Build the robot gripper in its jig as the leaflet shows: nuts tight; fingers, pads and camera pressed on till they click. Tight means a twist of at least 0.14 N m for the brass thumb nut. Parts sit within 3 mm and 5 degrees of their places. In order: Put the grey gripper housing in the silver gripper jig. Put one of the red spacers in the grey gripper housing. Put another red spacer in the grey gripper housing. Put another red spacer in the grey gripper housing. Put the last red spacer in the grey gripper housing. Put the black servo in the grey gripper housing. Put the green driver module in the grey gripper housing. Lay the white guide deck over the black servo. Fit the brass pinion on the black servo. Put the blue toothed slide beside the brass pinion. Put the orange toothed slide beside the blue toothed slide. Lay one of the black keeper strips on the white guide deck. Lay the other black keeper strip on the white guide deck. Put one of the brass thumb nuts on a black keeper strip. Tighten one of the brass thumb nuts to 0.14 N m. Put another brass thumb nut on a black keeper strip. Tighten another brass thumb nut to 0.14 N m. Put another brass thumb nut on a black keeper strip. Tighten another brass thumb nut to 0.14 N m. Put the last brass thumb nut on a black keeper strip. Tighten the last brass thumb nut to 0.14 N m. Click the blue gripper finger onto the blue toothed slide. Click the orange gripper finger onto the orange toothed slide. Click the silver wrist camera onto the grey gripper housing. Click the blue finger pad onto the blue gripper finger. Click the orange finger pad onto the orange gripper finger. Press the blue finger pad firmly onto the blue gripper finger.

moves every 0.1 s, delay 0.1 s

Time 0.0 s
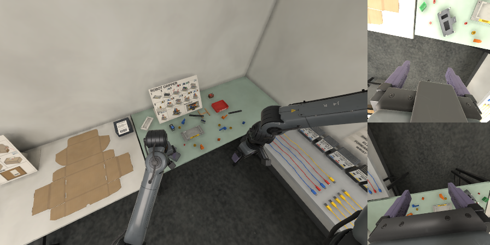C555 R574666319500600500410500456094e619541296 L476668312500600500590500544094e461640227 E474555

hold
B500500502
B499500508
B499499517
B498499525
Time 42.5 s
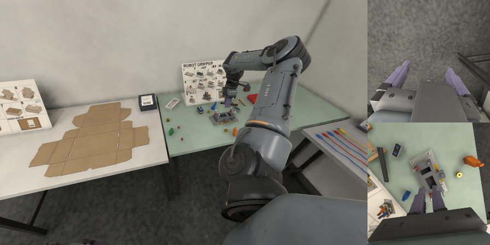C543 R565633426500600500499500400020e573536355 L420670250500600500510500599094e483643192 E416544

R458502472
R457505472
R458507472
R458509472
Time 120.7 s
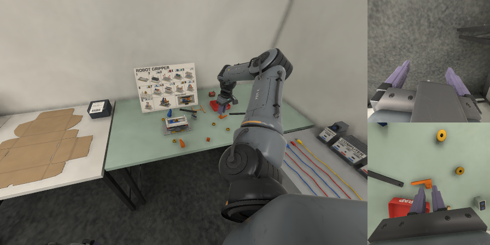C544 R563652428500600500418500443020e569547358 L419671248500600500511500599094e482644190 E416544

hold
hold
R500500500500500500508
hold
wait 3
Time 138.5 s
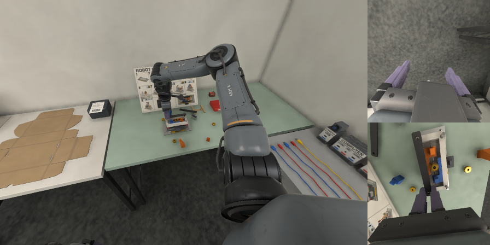C544 R474641406500600500523500403015e532545365 L419671248500600500511500599094e481644190 E416544

hold
hold
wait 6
R500502500
R500504500
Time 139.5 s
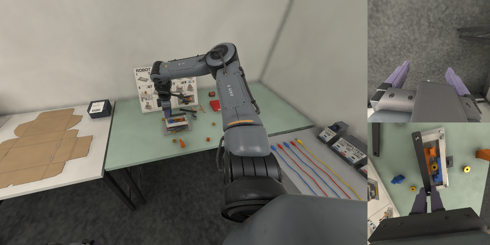C544 R474640406500600500523500403015e532545365 L419671248500600500511500599094e481644190 E416544

R500504500
R500504500
R500505501
R500505501
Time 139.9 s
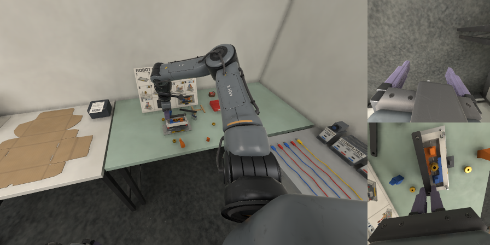C544 R474642406500600500523500403015e532546365 L419671248500600500511500599094e481644190 E416544

R500504500
R500504500
R501505500
R501505500
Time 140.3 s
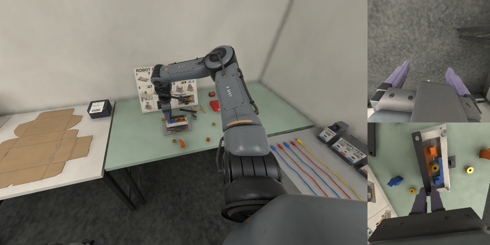C544 R474645406500600500523500403015e532547365 L419671248500600500511500599094e481644190 E416544

R500504500
hold
hold
hold
R501500500
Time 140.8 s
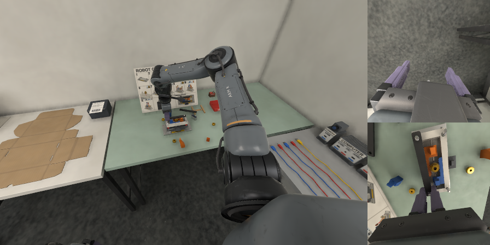C544 R474645406500600500523500403015e532548365 L419672248500600500511500599094e481644190 E416544

R501496500
R500493500
R500491500
R500491500
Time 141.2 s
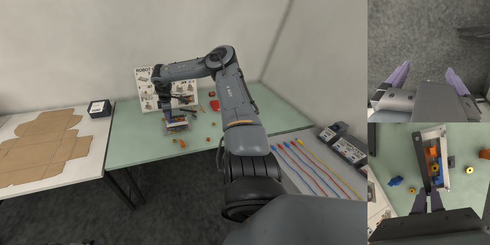C544 R475643406500600500523500403015e532547365 L419671248500600500511500599094e481644190 E416544

R500492500
R500495500
hold
hold
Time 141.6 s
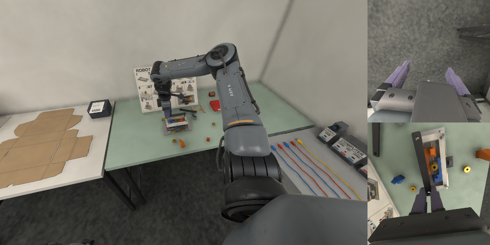C544 R475640406500600500523500403015e532545365 L419671248500600500511500599094e481644190 E416544

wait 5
R500501500500501499500
R500502500
R500503501
R500504501
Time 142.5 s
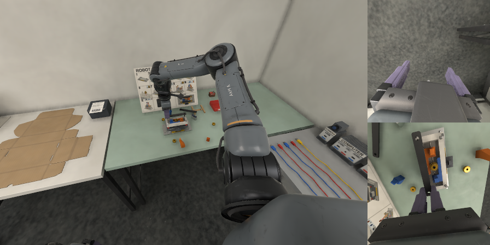C544 R475641406501600500522500402015e531545365 L419671248500600500511500599094e481644190 E416544

R500505500
R500505500
R500505500
R500505500
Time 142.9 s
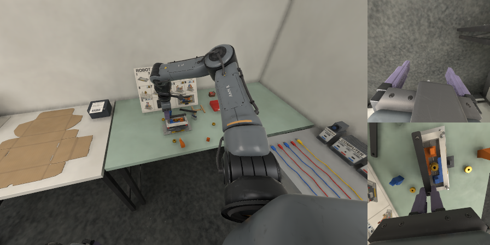C544 R474643406501600500522500402015e531546365 L419671248500600500511500599094e481644190 E416544

R500504500
R500504500
R500505500
R500504500
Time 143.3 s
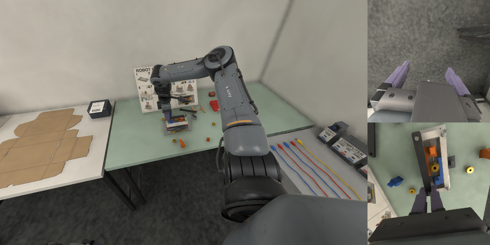C544 R474645406501600500522500402015e531547365 L419671248500600500511500599094e481644190 E416544

hold
hold
R501504500
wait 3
R501503499
R500503499
hold
R500503500
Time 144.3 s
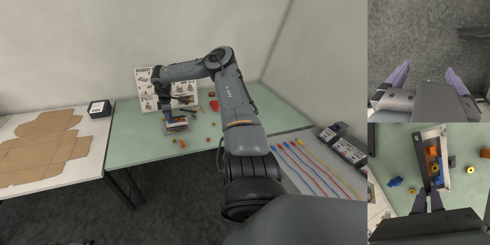C544 R474645406501600500522500402015e531548365 L419671248500600500511500599094e482644190 E416544

R499503500
R500503501
hold
R501503501
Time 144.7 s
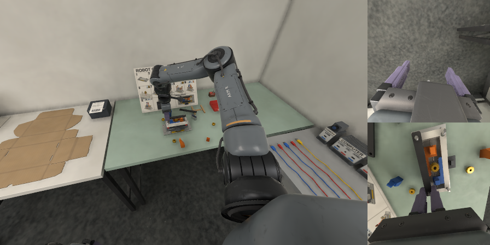C544 R474645406501600500522500402015e531548365 L419671248500600500511500599094e481644190 E416544

hold
R502503501501500500500
hold
R503504500
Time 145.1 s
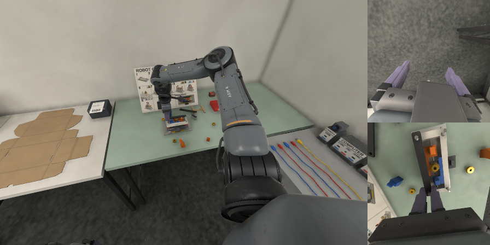C544 R474645406500600500522500402015e531548366 L419671248500600500511500599094e481644190 E416544

R503503499
hold
R502504499
R502504498
hold
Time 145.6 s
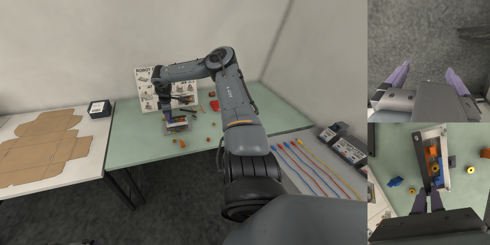C544 R474645406500600501522501402015e532548366 L419671248500600500511500599094e482644190 E416544

R501504497
R500504497
R500504498
R500502499
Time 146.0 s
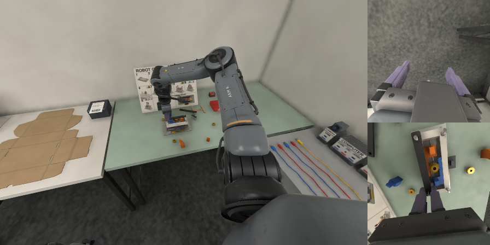C544 R474646405501600501523501403015e532548365 L419671248500600500511500599094e481644190 E416544

R500502499500500500500
R500503499
R500503500501499500500
hold
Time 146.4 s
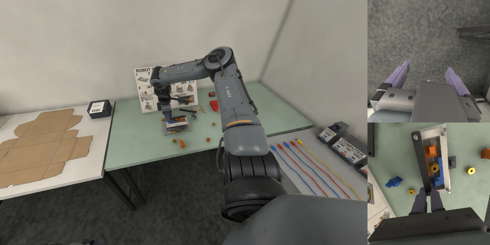C544 R474646405501600502523501403015e531548366 L419671248500600500511500599094e481644190 E416544

R501504500
hold
R501503500501500499500
hold
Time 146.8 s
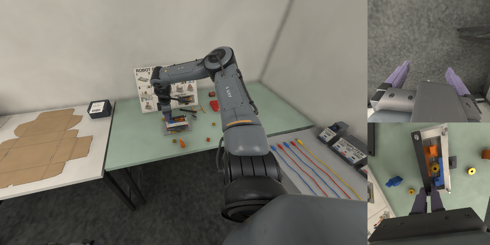C544 R474646406501600502524502403015e531548366 L419671248500600500511500599094e482644190 E416544

hold
hold
R502503500
R502503499
R501504499500500500500
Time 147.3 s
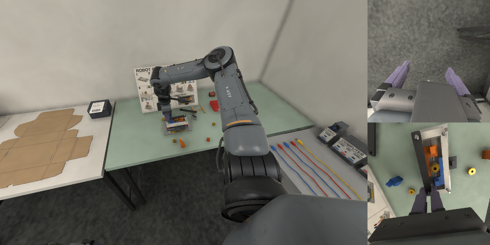C544 R474646406501600503524503403015e531548365 L419671248500600500511500599094e482644190 E416544

R500504499
R500503500
hold
R501503501
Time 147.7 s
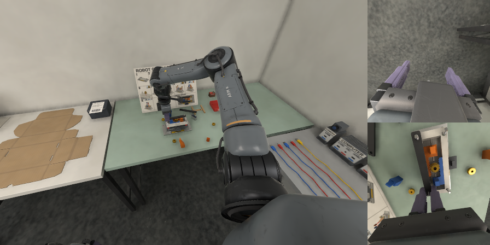C544 R474646406501600503524502403015e531548365 L419671248500600500511500599094e481644190 E416544

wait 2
R502503501
hold
R503503501
R503503500
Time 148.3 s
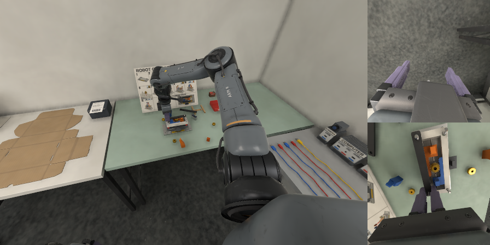C544 R474646406501600502524502403015e531548366 L419671248500600500511500599094e482644190 E416544

R503503499
R503504498
hold
R503504497
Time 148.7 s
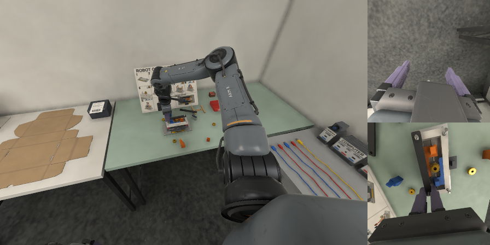C544 R475646406501600503524503403015e532548366 L419671248500600500511500599094e482644190 E416544

R502504497
R501504497
R500504497
R499504497
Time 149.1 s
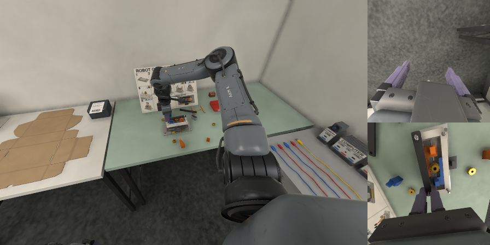C544 R474646405501600503524503403015e532548365 L419671248500600500511500599094e481644190 E416544

R499505498
R498504499
hold
R498504500
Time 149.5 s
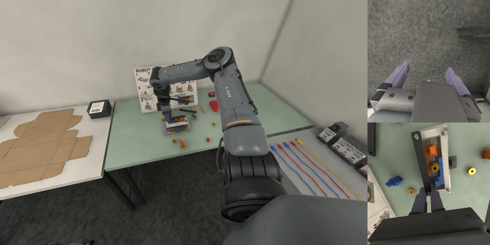C544 R474646405502600503524502403015e531548365 L419672248500600500511500599094e481644190 E416544

R498503501
R499503501
R500503501
R500503502
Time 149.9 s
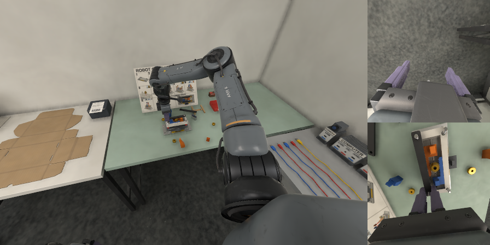C544 R474646406502600502524502403015e530548366 L419671248500600500511500599094e481644190 E416544

R501502503
R502503502
R503503502
R504502502
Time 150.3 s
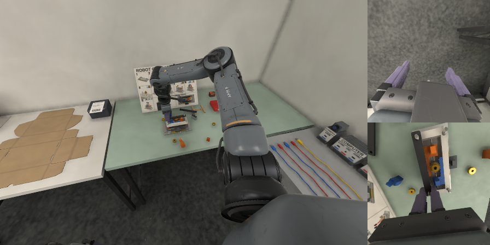C544 R474646406501600502524502403015e531548366 L419671248500600500511500599094e482644190 E416544

R505503502
R505503502
R506503501
R506503500
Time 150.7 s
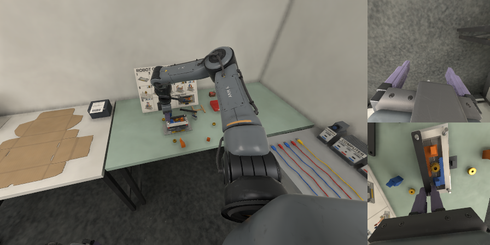C544 R475646406501600502524502403015e532548366 L418671248500600500511500599094e482644190 E416544

R507503500
R507504499
hold
R508504497
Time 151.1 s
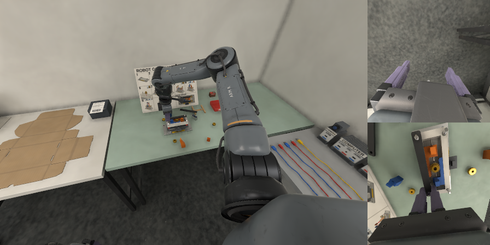C544 R475646406500600503524503403015e533548366 L418671248500600500511500599094e482644190 E416544

R508505496
R507505496
R506505497
R504506497
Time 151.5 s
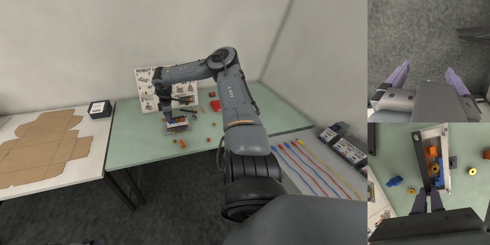C544 R475646405499600504524504403015e534548365 L418671248500600500511500599094e482644190 E416544

R503506498
R502505499
hold
R502505499
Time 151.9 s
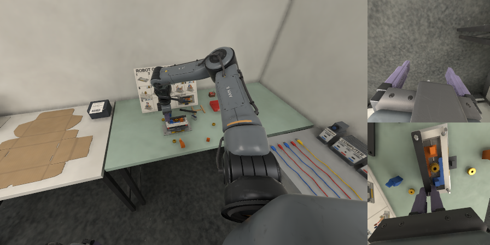C544 R474646405501600503524502403015e532548366 L419671248500600500511500599094e482644190 E416544

R501504499
hold
hold
R500503498
R499503499
